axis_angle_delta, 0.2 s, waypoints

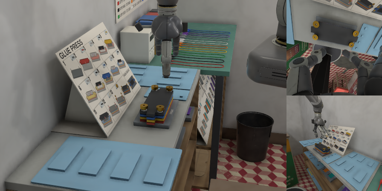R 442 106 174, 0 0 -100, 47 -88 0, 47, tips 0 -36 176, 30 124 157, 0 34 178, -30 125 157. Base. Camera -162 1225 616, 49 -78 -39, -85 -52 -1

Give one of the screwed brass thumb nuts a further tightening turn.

done
